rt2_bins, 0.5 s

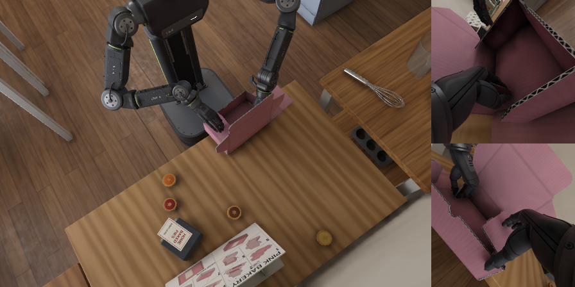R 482 -96 863, 32 5 -95, 88 34 32, 81, tips 13 -11 103, 17 80 106, 3 89 105, -10 90 102, -23 87 86. L 532 90 794, 15 0 -99, -46 89 -6, 0, tips 13 -33 103, 17 -42 104, 2 -42 103, -10 -41 101, -23 -42 91. Base. Camera 1045 -317 2122, -35 13 -93, 53 84 -9

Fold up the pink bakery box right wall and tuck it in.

0 126 124 124 109 152 162 3 128 128 128 128 128 128 128 128 128 128 128 128 128 128 128 128 128 128 128 128 128 255 128 128 128 128 128 128 128 128 128 128 128 128 128 128 128 128 128 128
